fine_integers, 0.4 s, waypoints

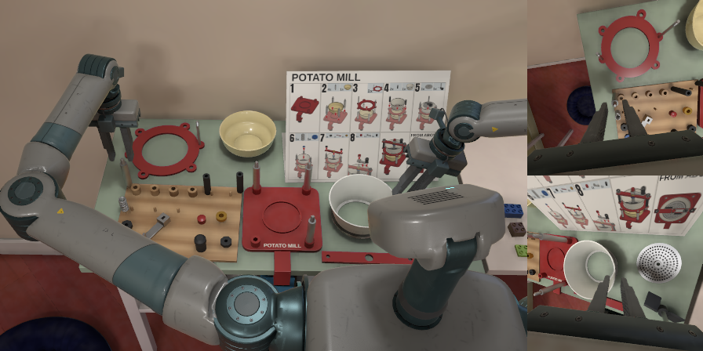R 528 -114 109, 0 31 -95, 1 -95 -31, 26. L 597 585 140, 0 0 -100, 2 -100 0, 34. Base. Camera -299 214 1131, 65 1 -76, 3 -100 1
52789,-11401,10938,-28254,-209,31,2567,59692,58450,13975,-31396,-348,21,3445,0,0,0

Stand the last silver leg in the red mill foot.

52800,-11384,10935,-28254,-209,35,2566,59666,58489,9427,-31397,-353,17,3445,22,2,5
